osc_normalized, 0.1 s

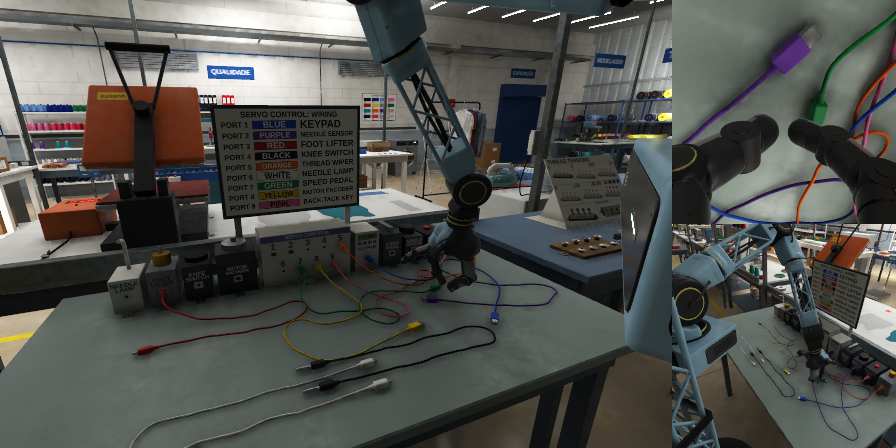R 465 -367 48, 15 -19 -97, 96 -19 19, 6, tips 0 -16 175, 30 123 158, 0 13 177, -30 124 158. Camera 196 412 451, 61 -73 -30, -77 -64 -1

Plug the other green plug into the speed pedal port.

[0.017, -0.011, 0.002, -0.017, -0.077, 0.016, 1.00, 0.000, 0.030, -0.010, 0.000, -0.033, 0.023, 0.000, -0.042, -0.018, 0.000, -0.026, 0.019]
